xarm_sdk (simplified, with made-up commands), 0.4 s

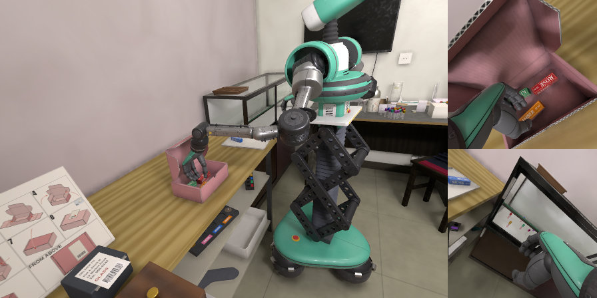R 353 -313 114, 10 1 -100, 99 13 10, 40, tips 15 19 124, 21 74 125, 4 74 125, -13 74 122, -27 77 109. L 325 590 78, -25 -4 -97, -95 -17 26, 27, tips 15 -23 124, 21 -66 126, 4 -65 125, -12 -64 122, -27 -63 109. Base. Camera -314 1124 563, 61 -67 -41, -76 -64 -10
right.set_servo_cartesian([352.7, -312.9, 113.8, 174.5, 0.0, 97.4])
right.set_gripper_position(354)
right.move_thumb(15.4, 19.2, 124.2)
right.move_index(20.9, 74.3, 124.9)
right.move_middle(3.6, 74.2, 124.8)
right.move_ring(-12.9, 74.2, 121.9)
right.move_little(-27.4, 76.7, 109.4)
left.set_servo_cartesian([325.3, 590.5, 77.9, 165.2, 0.3, -79.8])
left.set_gripper_position(239)
left.move_thumb(15.0, -23.5, 124.4)
left.move_index(20.8, -65.7, 126.0)
left.move_middle(4.2, -65.2, 124.8)
left.move_ring(-12.5, -63.8, 122.5)
left.move_little(-27.3, -62.7, 109.4)
base.move(0.0, 0.0, 0.0)

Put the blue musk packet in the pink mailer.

right.set_servo_cartesian([352.4, -313.0, 113.8, 174.5, 0.0, 97.4])
right.set_gripper_position(353)
right.move_thumb(15.2, 19.0, 124.2)
right.move_index(20.8, 74.5, 124.9)
right.move_little(-27.5, 76.9, 109.4)
left.set_servo_cartesian([285.6, 524.4, 131.5, 167.1, -0.3, -90.6])
left.set_gripper_position(390)
left.move_thumb(15.0, -17.5, 124.4)
left.move_index(20.8, -76.8, 124.9)
left.move_middle(4.2, -76.2, 124.8)
left.move_ring(-12.5, -76.6, 121.5)
left.move_little(-27.3, -78.0, 109.5)
base.move(0.1, 0.0, 0.0)
